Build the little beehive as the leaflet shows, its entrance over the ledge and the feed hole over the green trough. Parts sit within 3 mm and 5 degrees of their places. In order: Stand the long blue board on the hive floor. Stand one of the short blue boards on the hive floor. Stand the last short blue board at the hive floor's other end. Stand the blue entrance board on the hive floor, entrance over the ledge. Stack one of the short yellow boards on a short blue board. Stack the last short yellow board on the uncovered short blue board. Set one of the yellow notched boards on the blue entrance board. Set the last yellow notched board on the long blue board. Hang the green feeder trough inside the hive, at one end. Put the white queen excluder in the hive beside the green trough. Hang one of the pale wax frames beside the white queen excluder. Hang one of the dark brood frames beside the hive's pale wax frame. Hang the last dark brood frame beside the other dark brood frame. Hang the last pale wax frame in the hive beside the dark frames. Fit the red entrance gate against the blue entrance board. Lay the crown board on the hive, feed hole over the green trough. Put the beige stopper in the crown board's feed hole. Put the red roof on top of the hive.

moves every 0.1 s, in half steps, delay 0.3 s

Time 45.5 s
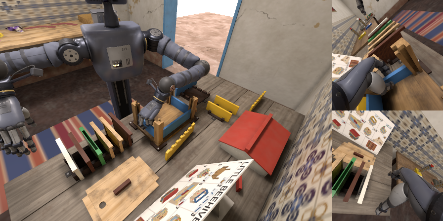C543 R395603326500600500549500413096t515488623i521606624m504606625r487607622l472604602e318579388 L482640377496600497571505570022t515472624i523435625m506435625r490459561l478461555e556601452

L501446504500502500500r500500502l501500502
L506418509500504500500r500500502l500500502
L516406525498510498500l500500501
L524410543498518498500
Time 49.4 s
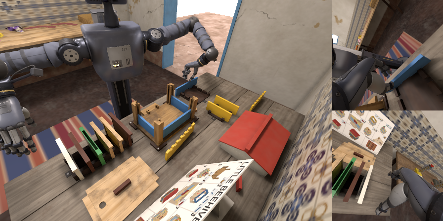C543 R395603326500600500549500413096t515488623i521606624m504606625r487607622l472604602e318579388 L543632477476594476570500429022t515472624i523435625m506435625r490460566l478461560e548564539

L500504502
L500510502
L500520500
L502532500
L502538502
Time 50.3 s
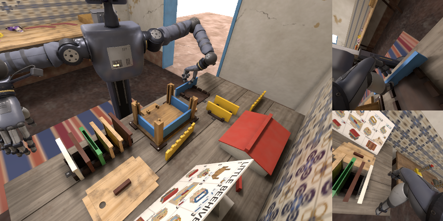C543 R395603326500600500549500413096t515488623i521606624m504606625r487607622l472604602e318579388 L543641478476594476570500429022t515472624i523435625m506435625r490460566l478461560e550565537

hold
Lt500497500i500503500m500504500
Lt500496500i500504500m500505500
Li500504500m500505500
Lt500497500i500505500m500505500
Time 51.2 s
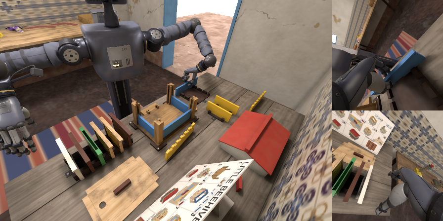C543 R395603326500600500549500413096t515488623i521606624m504606625r487607622l472604602e318579388 L543642478476594476570500429011t515467624i523441625m506442625r490460566l478461560e550565537

Lt500494498i500502499m500504498r500500498l501500498
Lt501489496i499505498m500506497r500500497l501500497
Lt501489496r500500497
L500492500t501489497i499505498m500506497r500500497l501500497
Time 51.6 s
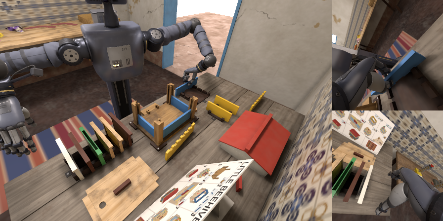C543 R395603326500600500549500413096t515488623i521606624m504606625r487607622l472604602e318579388 L543642478476594476570500429008t515466624i523443625m506443626r490460566l478461560e550565537

L500478500r500500497
L500450500r500500497l501499498
L498424500r500500497l500500498
L498406500
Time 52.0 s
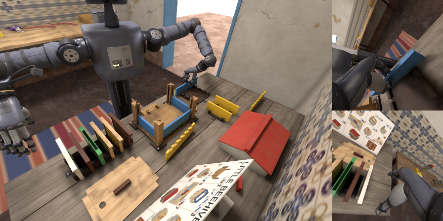C543 R395603326500600500549500413096t515488623i521606624m504606625r487607622l472604602e318579388 L543641478476594476570500429006t516465624i523444625m507444625r490460562l479461556e550565538

L495400495r500499497l500500498
L485404481
L472412466
L460424452r499499499l500499499
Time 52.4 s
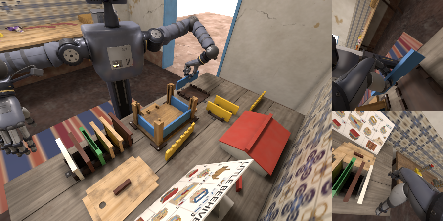C543 R395603326500600500549500413096t515488623i521606624m504606625r487607622l472604602e318579388 L543624478476594476570499429006t516465624i523444625m507444625r490460559l479461554e546562541

L450438440
L440460430
L437482423r500498499l500499499
L436494421
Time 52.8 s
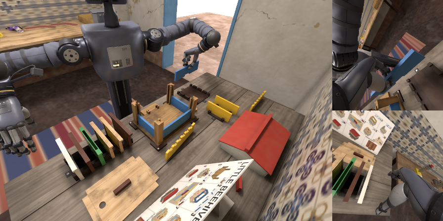C543 R395603326500600500549500413096t515488623i521606624m504606625r487607622l472604602e318579388 L536605469477594476570499429006t516465624i523444625m507444625r490459557l479460552e553567534

L434498420
L433500422e534542386
L433500422e524532384
L434500420e515530381
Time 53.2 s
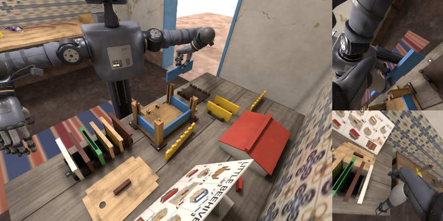C543 R395603326500600500549500413096t515488623i521606624m504606625r487607622l472604602e318579388 L522601453476594477570500428006t516465624i523444625m507444625r490457556l478459551e564579512

L434500420e503526376
L433500422e494518381
L435500423e487512388
L438500427e481508399
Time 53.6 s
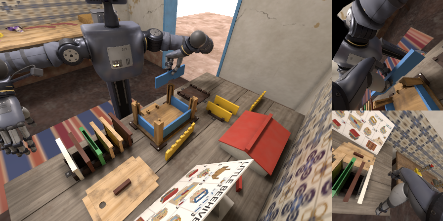C543 R395603326500600500549500413096t515488623i521606624m504606625r487607622l472604602e318579388 L508601435476594477570500428006t516465624i523444625m507444625r490457556l478459551e567586485

L445500435e478504414
L462500454
L480500476
hold
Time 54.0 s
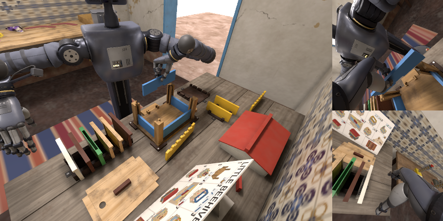C543 R395603326500600500549500413096t515488623i521606624m504606625r487607622l472604602e318579388 L493601419476594477570500428006t516465624i523444625m507444625r490457556l478459551e563588462

L500500500
hold
hold
L502504500
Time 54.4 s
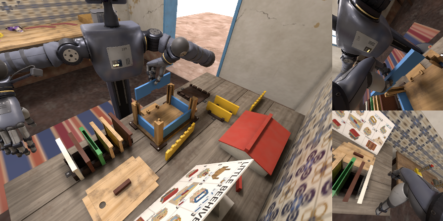C543 R395603326500600500549500413096t515488623i521606624m504606625r487607622l472604602e318579388 L489601414476594476570500429006t516465624i523444625m507444625r490457556l478459551e562588458

L502508500500502500500
L502512500
L502514500500504500500
L502516502
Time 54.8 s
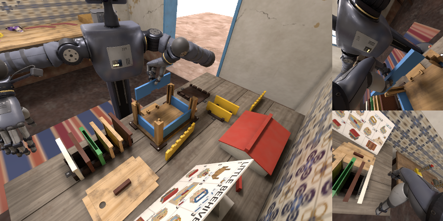C543 R395603326500600500549500413096t515488623i521606624m504606625r487607622l472604602e318579388 L489602414476594476570500428006t516465624i523444625m507444625r490457556l478459551e562589459

L502516502
L502518500
L500520500
L500516500
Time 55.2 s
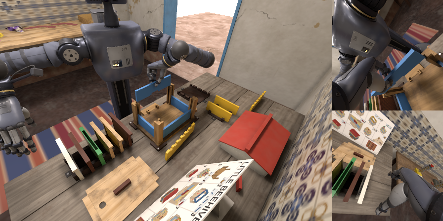C543 R395603326500600500549500413096t515488623i521606624m504606625r487607622l472604602e318579388 L490605414475594477568500427006t516465624i523444625m507444625r490457556l478459551e562591459

L500510500
hold
L500502502
hold
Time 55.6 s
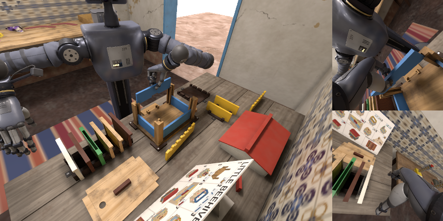C543 R395603326500600500549500413096t515488623i521606624m504606625r487607622l472604602e318579388 L490609414475594477568500427006t516465624i523444625m507444625r490457556l478459551e562592460

hold
L500504500
L500512500500500498500
L500522500
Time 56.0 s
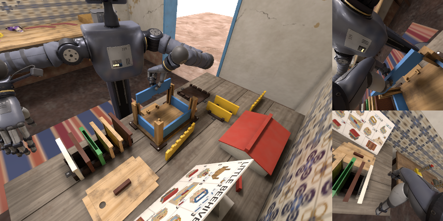C543 R395603326500600500549500413096t515488623i521606624m504606625r487607622l472604602e318579388 L490610414475594477568500427006t516465624i523444625m507444625r490457556l478459551e562593461

L498532500
L500544500
L502554500e501518516
L500560500
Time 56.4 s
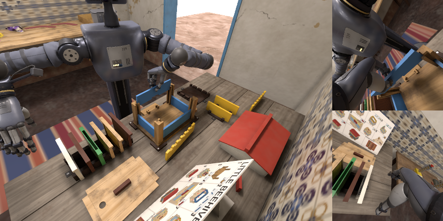C543 R395603326500600500549500413096t515488623i521606624m504606625r487607622l472604602e318579388 L490614414476594477568500427006t516465624i523444625m507444625r490457556l478459551e561595461

L500560500
L500560500
L502558502
L502548502
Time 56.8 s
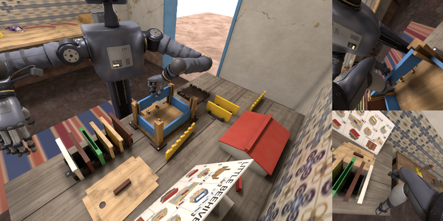C543 R395603326500600500549500413096t515488623i521606624m504606625r487607622l472604602e318579388 L490626414476594477568500427006t516465624i523444625m507444625r490457556l478459551e561600465

L500536500
L500522500
L500512500
hold
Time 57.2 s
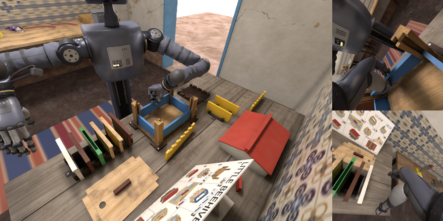C543 R395603326500600500549500413096t515488623i521606624m504606625r487607622l472604602e318579388 L490638414476594477568500427006t516465624i523444625m507444625r490457556l478459551e560605467

L500502500
hold
hold
Lt501492497i500503499m499505498
